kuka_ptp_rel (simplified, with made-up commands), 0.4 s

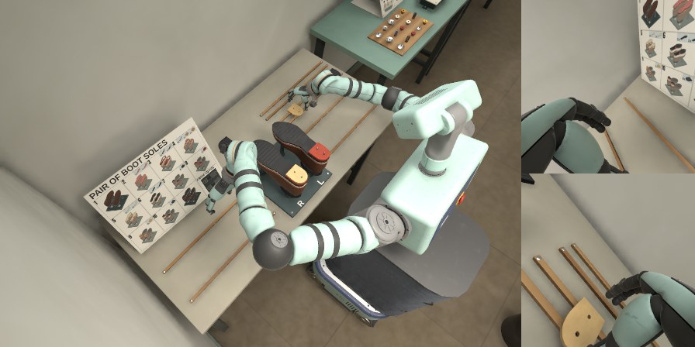R joints 60 37 -31 91 62 -97 67, 643 -158 59, 0 0 -100, 100 9 0, 71, tips 12 -2 105, 18 81 106, 3 81 105. L joints 122 88 -106 106 125 -127 173, 509 421 215, 3 0 -100, 0 -100 0, 67, tips 13 0 105, 17 -79 105, 4 -79 106. Torso joints 157. Base. Camera 135 639 1158, 32 -35 -88, -74 -67 -1

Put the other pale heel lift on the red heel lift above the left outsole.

R: PTP_REL {A1 0.91, A2 -1.83, A3 -0.74, A4 -1.64, A5 -2.41, A6 -2.14, A7 5.03}
R: GRIP(71.5)
L: GRIP(66.8)
